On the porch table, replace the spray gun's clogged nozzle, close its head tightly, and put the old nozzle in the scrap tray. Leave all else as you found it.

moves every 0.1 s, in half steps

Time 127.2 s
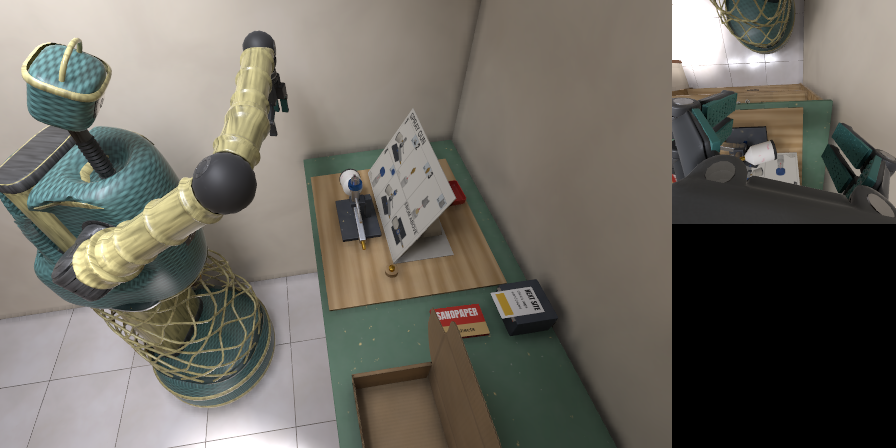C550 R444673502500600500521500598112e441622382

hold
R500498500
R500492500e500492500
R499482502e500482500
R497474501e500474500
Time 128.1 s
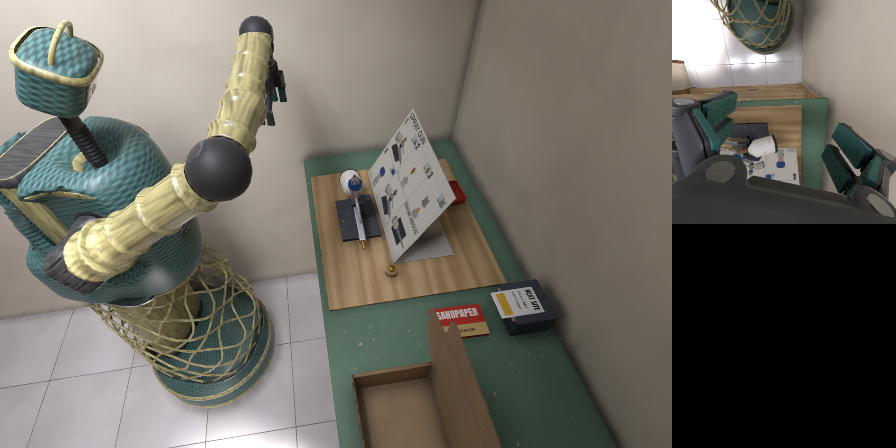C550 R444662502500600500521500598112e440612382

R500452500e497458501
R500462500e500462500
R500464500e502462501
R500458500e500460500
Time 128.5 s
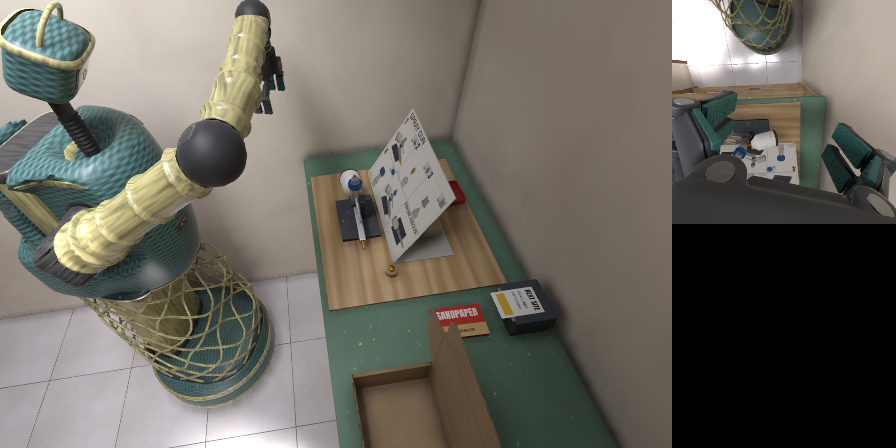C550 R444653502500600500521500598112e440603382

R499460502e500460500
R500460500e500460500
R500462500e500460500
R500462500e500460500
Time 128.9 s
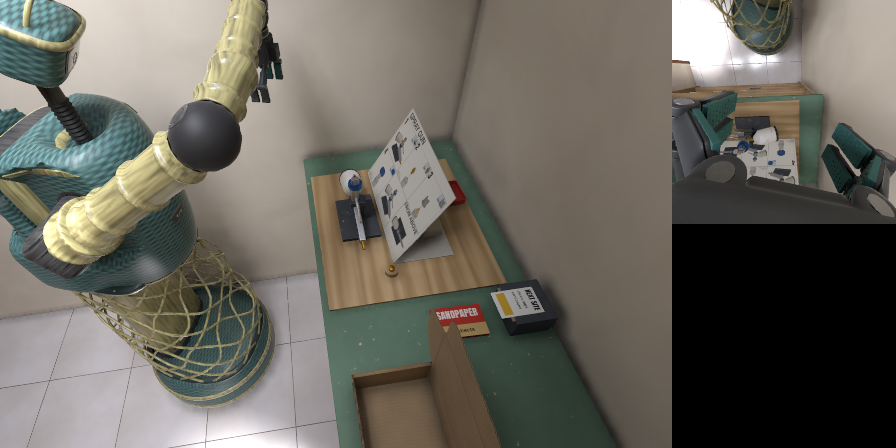C550 R444644502500600500521500598112e440594382

R500460500e500460500
R500460500e500462500
R500460500e500462500
R500462500e500462500
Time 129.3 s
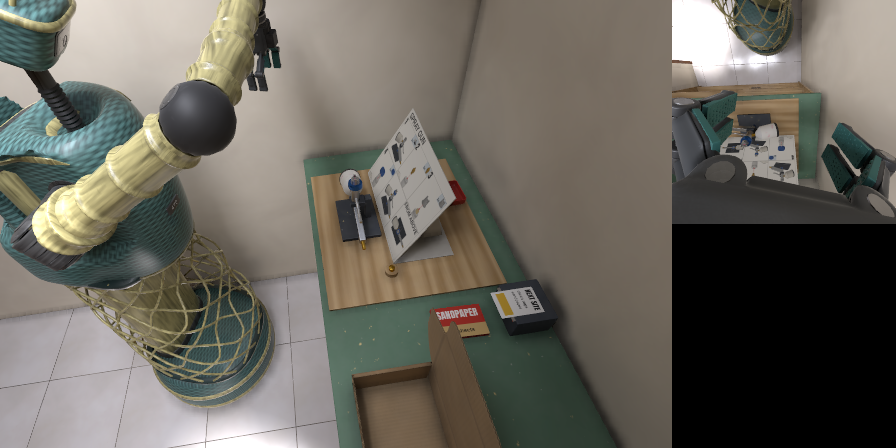C550 R444635502500600500521500598112e440585382

R499462502e500462500
R497464501e500462500
R498464499e500462500
R500462500e501462498
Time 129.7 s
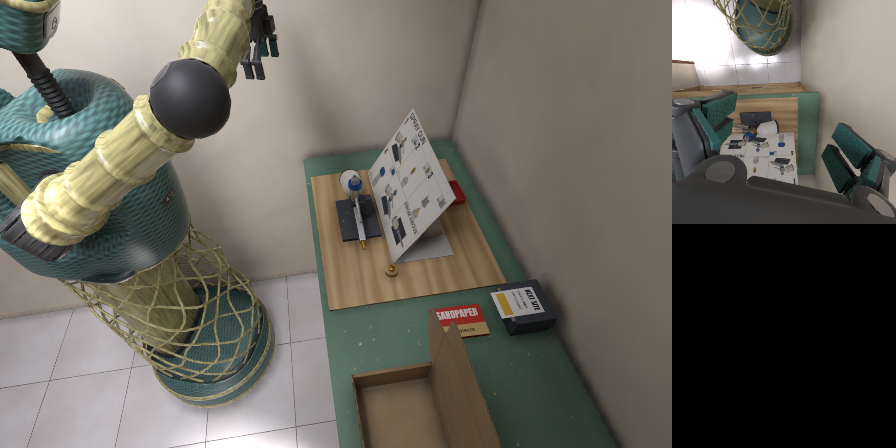C550 R444628502500600500521500598112e440577382

R500460500e502462501
R500458500e500460500
R500460500e500460500
R500460500e500460500
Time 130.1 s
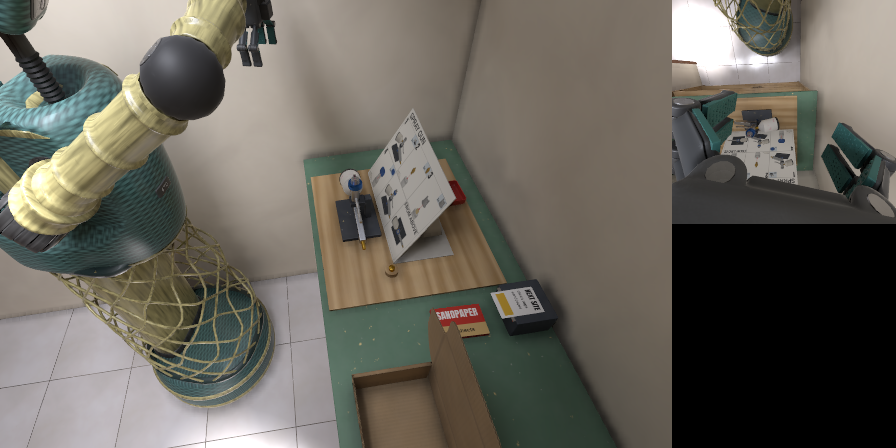C550 R444618502500600500521500598112e440568382

R500462500e500460500
R500460500e500458500
R499458502e500458500
R499458502e500458500
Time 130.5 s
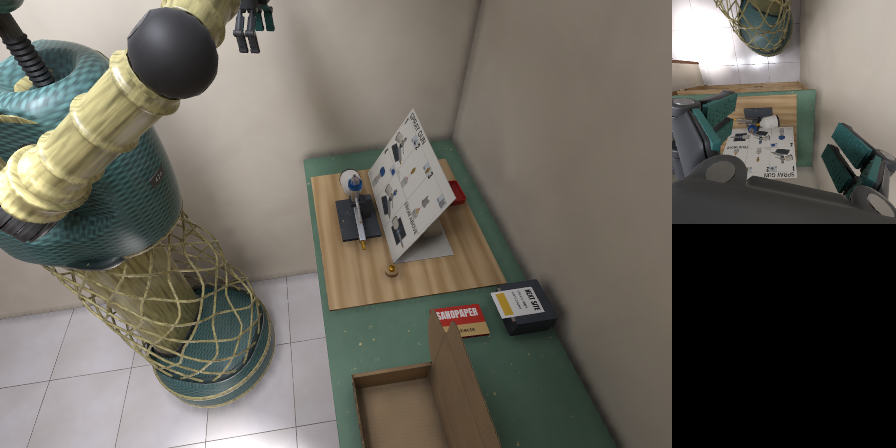C550 R444609502500600500521500598112e440559382

R498458499e500460500
R500460500e500460500
R500466500e502462501
R500474500e503466499
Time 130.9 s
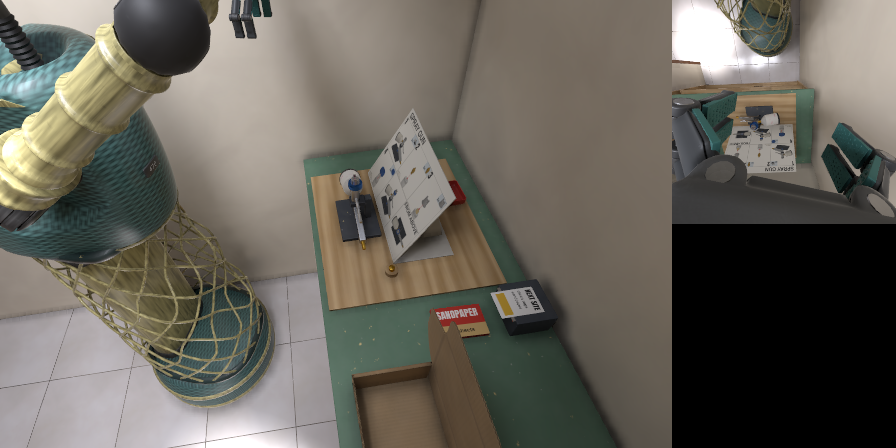C550 R444600502500600500521500598112e440550382

R500482500e503476499
R500490500
hold
hold
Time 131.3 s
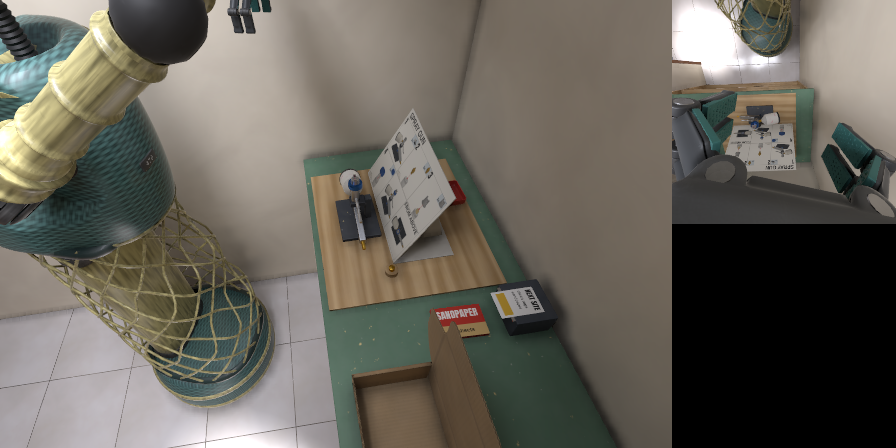C550 R444598502500600500521500598112e441547382

R502508487500508500500
R504520471500518500500
R509536446500536500500
R516550425500554500500
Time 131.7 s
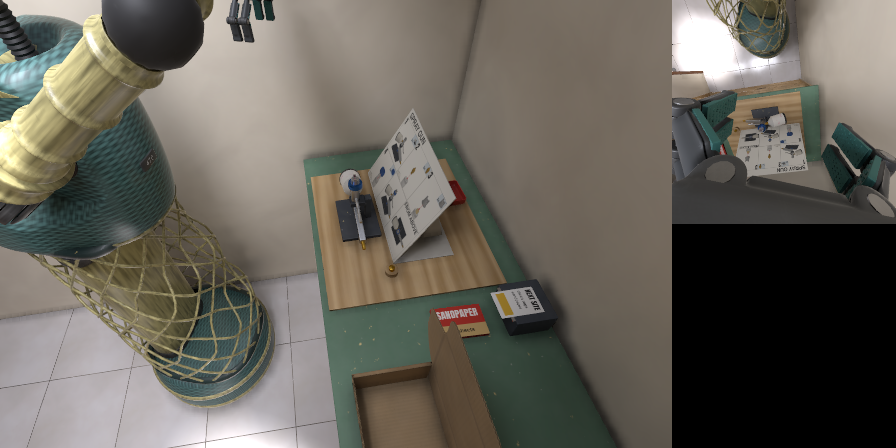C550 R445603496500600500536500593112e440547376

R516556416500568500500
R515558413500578500500
R515558418500582500500
R516560416500586500500
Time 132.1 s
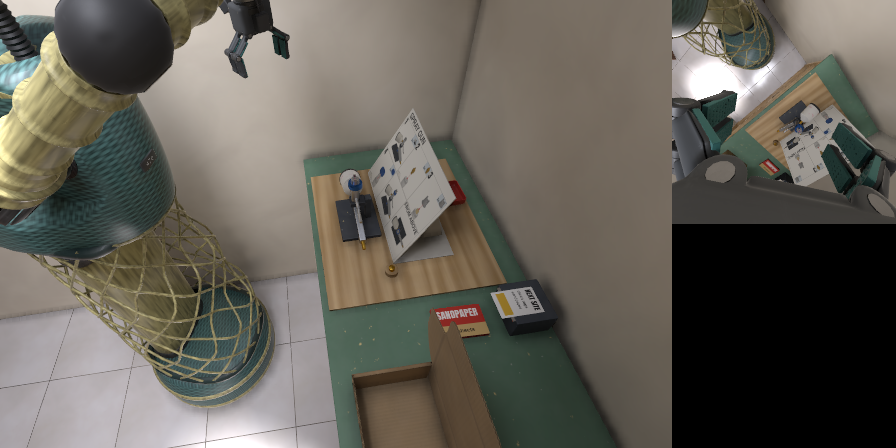C550 R449616477501600500581499559112e435544358

R517558414500584500500
R517558414500580500500
R516558416500572500500
R514554424497560501500
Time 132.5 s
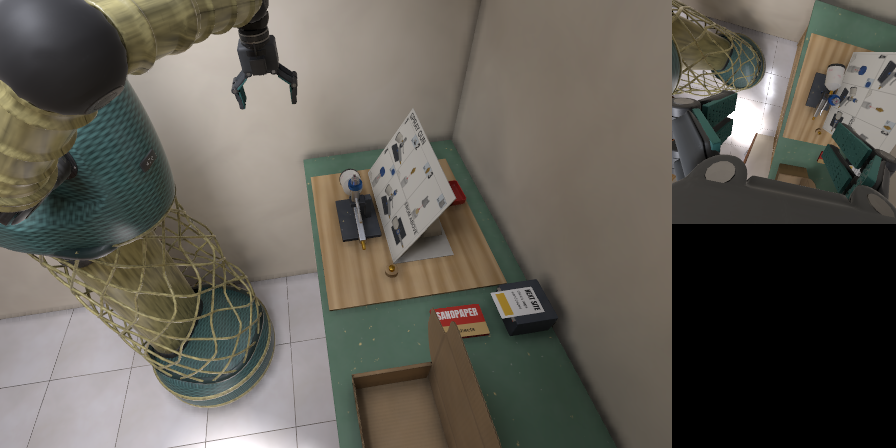C550 R452628460501600501600499507112e428541344

R510540445497542501500
R507524465500524500500
R504510484500510500500
R500504496498502499500
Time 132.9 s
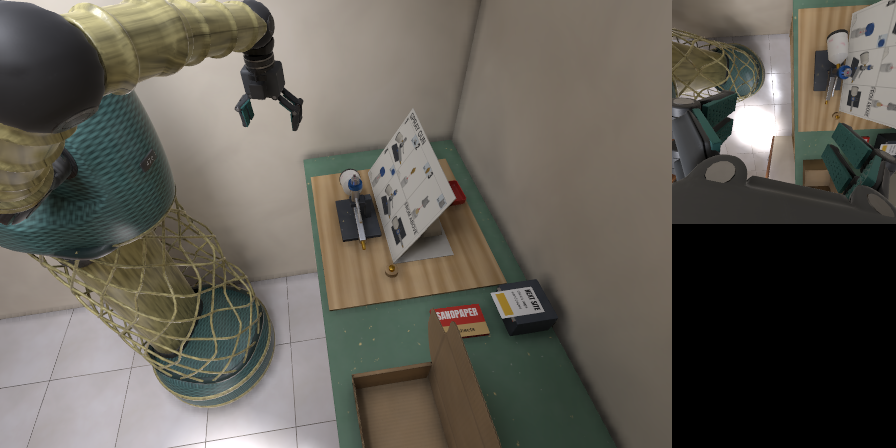C550 R454636449500600500598500479112e425542338

hold
hold
hold
R500498500
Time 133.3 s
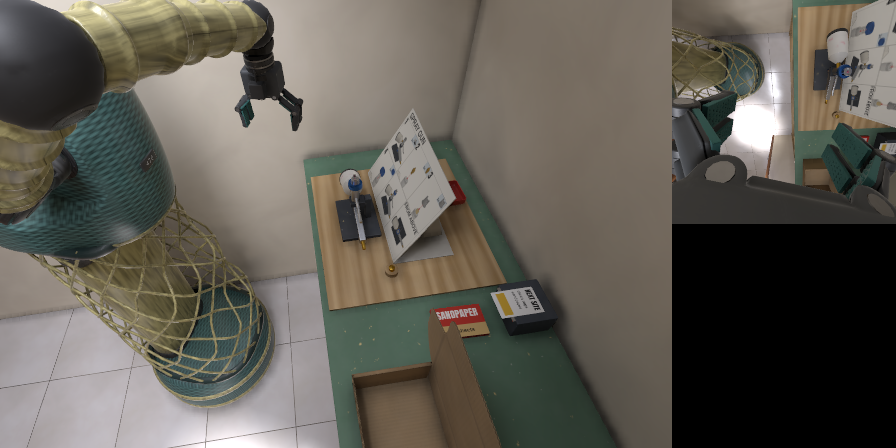C550 R454636449500600500598500479112e425541339

hold
R499498502
R499498502
hold
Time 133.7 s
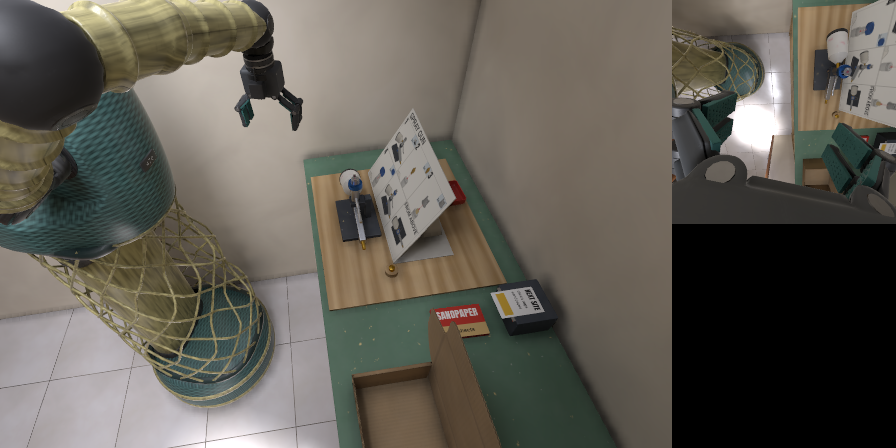C550 R454636449500600500598500479112e425541339

hold
R500500500
R504504500501502498500
R511510501500506496500
R519516503499508493500
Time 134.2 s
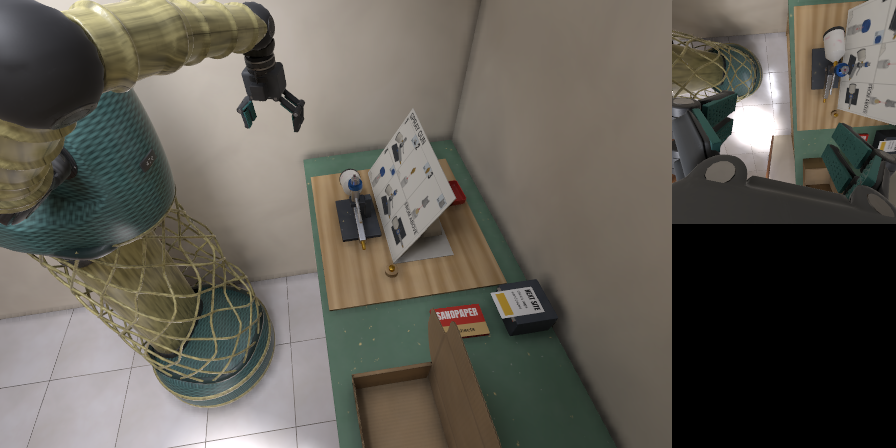C550 R456638449503600500597497476112e425541339

R528522503501510489500e499488515
R533528501503514486500
R538530501504518484500
R545534500505520482500
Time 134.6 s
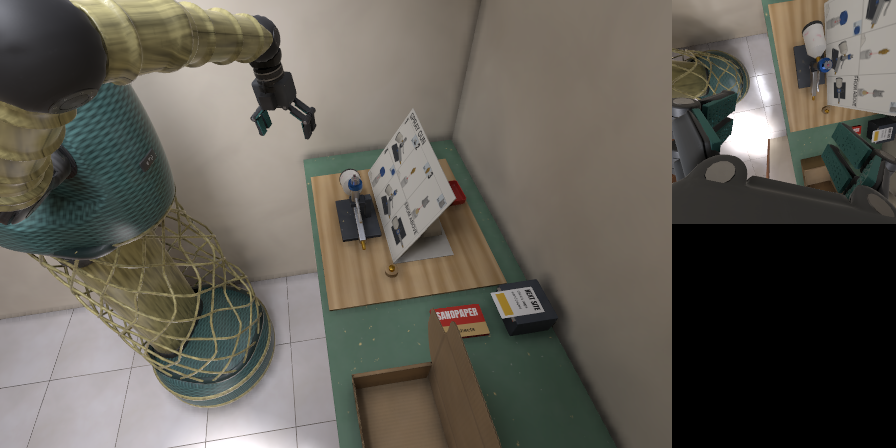C550 R464644449513599501593488465112e425539343

R552538500505520478500e497484528
R555542499507520477500e495480531
R555542497510520476500e495480531
R556542492513520475500e496480534
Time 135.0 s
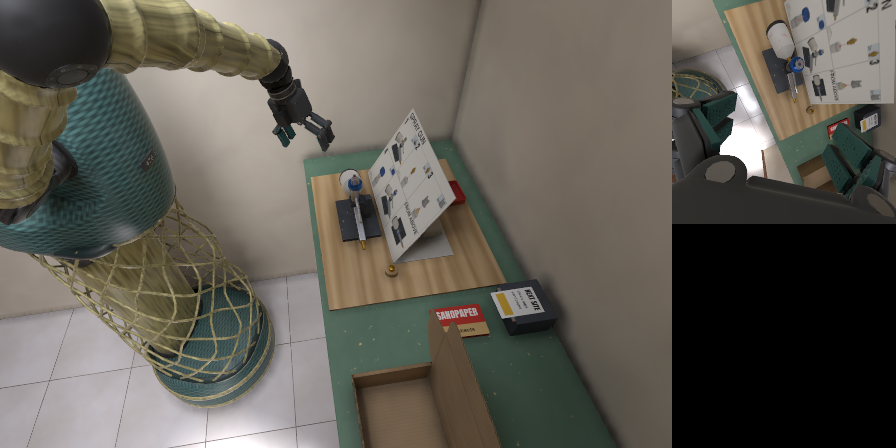C550 R476654449529596503583476450112e425536350

R556542488513518475500e495480536
R553540489514516478500e495480540
R549540487517514480500e492480541
R542540483520512483500e492478541
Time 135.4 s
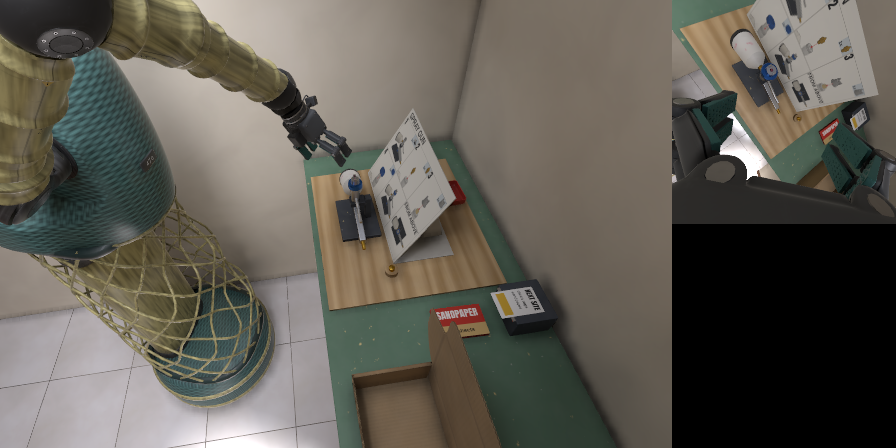C550 R488663446544589509572471438112e425532358

R533540479520510488500e492480543
R524538474517508493500e491480545
R515538470517506497500e491480545
R508538463515506501500e492482543
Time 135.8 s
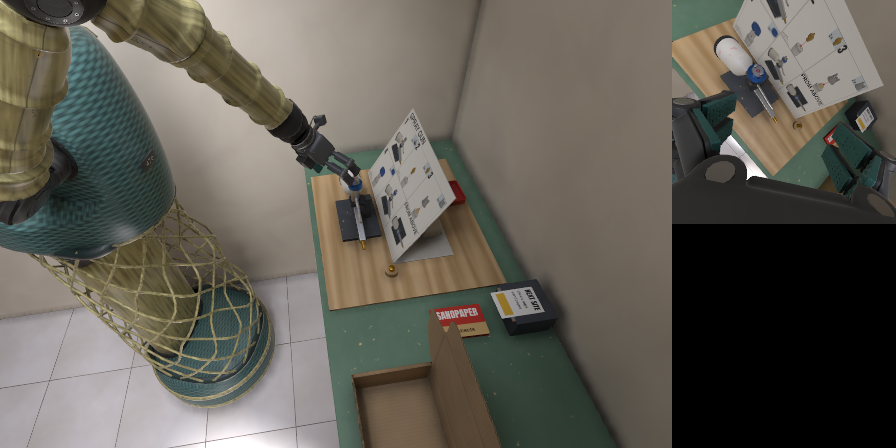C550 R492672440548586518567477430112e423528368

R498538456512504506500e491484545
R490536450509504514500e489484544
R482534443507506517500e489484544
R474530437503506520500e487482547
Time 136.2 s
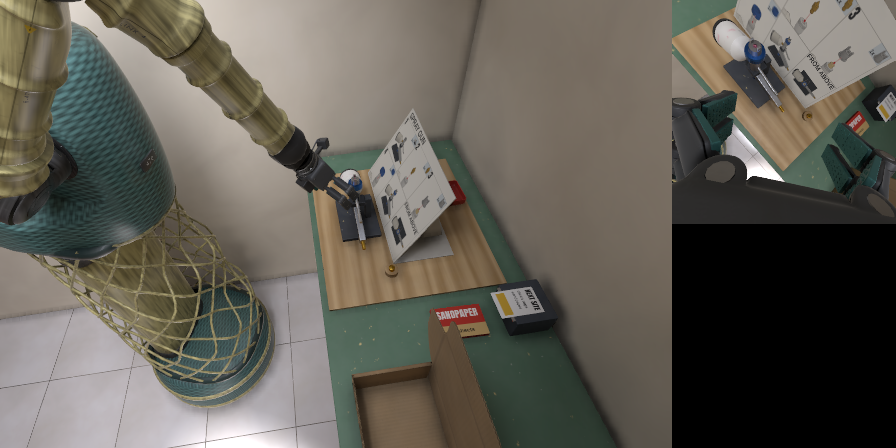C550 R489680428540589523567489426112e421524376

R468526430500508522500e487484547
R466522426496510525500e486486549
R461518422493512526500e485486551
R454516414490514529500e486486554
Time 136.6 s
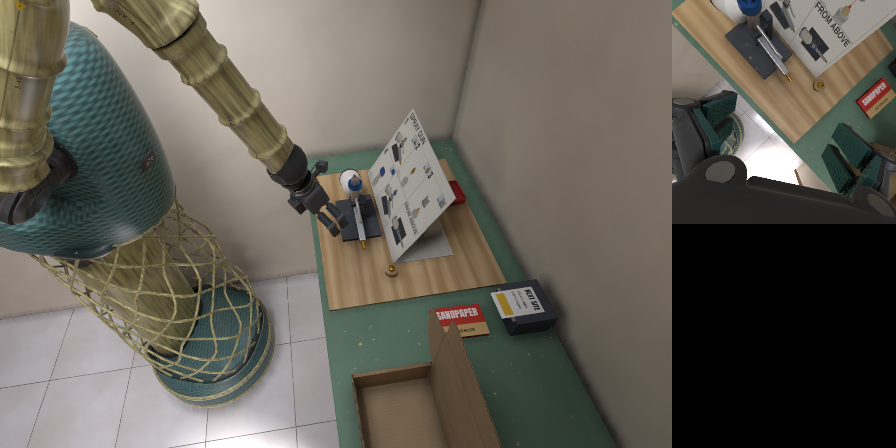C550 R481685411525595518562499421112e418522384

R456508419489514526500e488490546
R462502425488512523500e487492543
R464498430487512520500e489494539
R468496436486512518500e491494536
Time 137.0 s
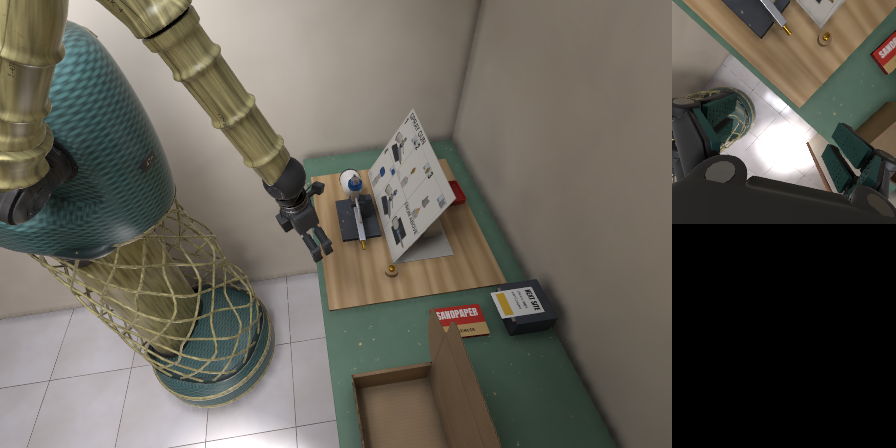C550 R473685395510599509554502416112e415519391

R472494445487512516500e493496530
R475492456489510512500e494498529
R482494466491508509500e496498525
R488496476494506508500e498500517
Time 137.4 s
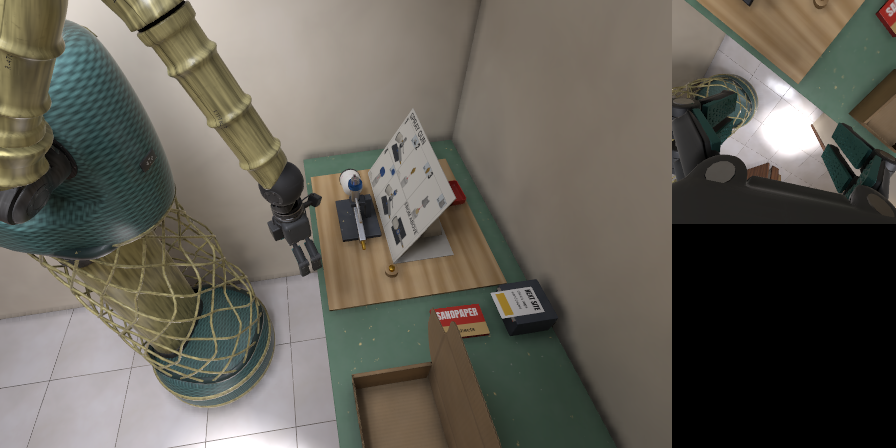C550 R467684385502600502547501412112e414518395

R494496486e499500511
R497498496497500501500e500500509
Re501500507
hold
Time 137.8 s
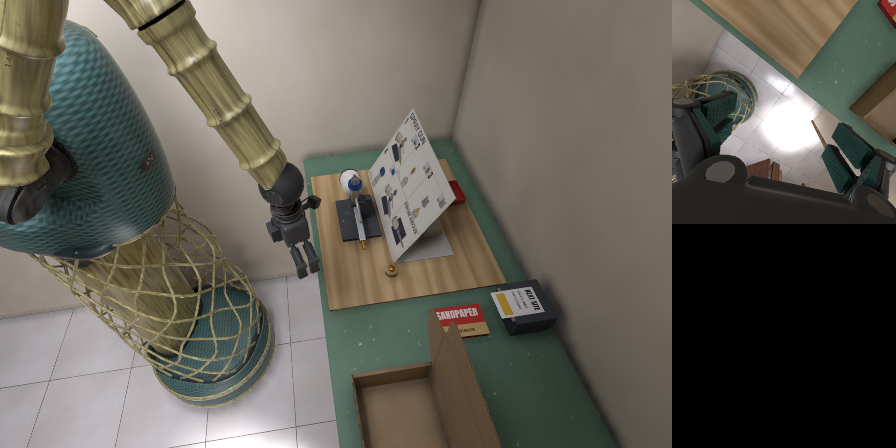C550 R467683384500600500547500412112e414518396

R502500501
hold
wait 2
R499500502
hold
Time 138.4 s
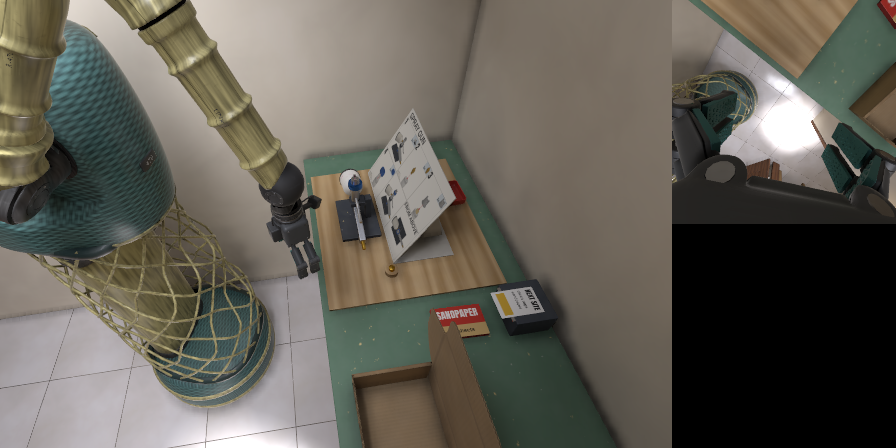C550 R467683384500600500547500412112e414518396

hold
hold
R500500500 B502500507
B506500519
B511500533
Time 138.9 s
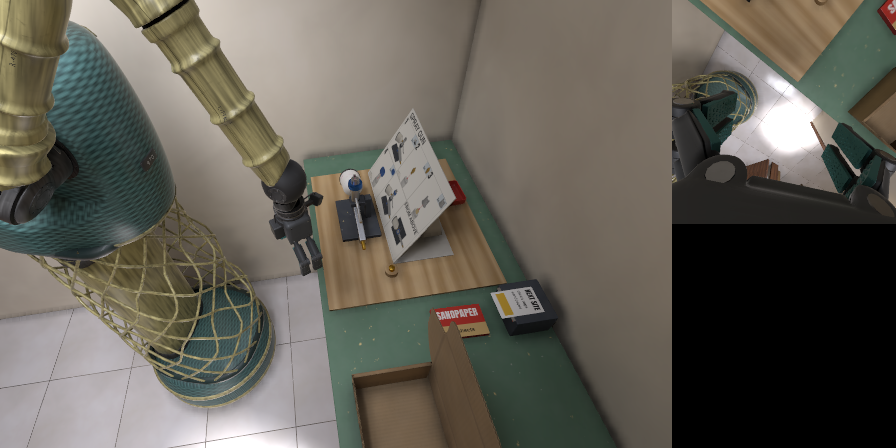C550 R469683387501600500549500413112e417518398

R504502505 B516501546
B519501557
R503500504 B521501565
B523502570
